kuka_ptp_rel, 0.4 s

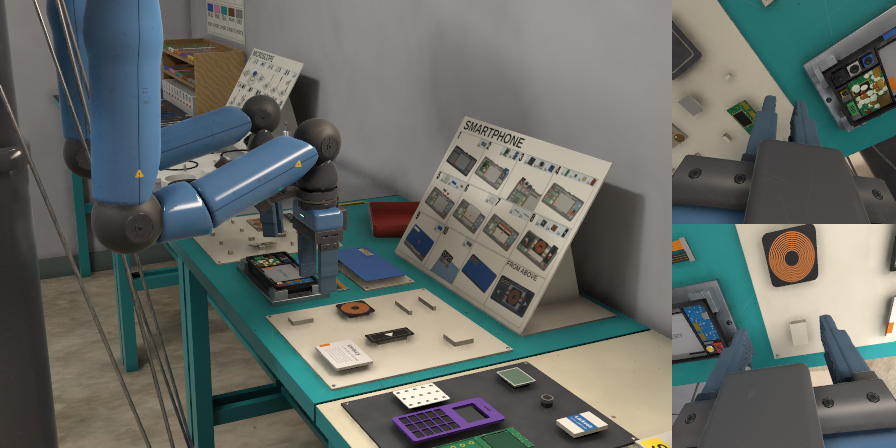R joints -9 -12 121 0 -110 9, 350 -171 67, -1 0 -100, 0 -100 0, 70. L joints -14 -8 115 3 -103 -30, 385 129 54, 6 -6 -100, -70 -72 0, 18. Torso joints 702. Base. Camera -170 -1396 585, 39 87 -31, 91 -41 0

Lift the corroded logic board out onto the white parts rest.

R: PTP_REL {A1 -0.01, A2 0.04, A3 -0.05, A4 0.00, A5 -0.01, A6 0.01}
L: PTP_REL {A1 -13.05, A2 0.34, A3 -0.25, A4 -2.64, A5 -2.59, A6 38.03}
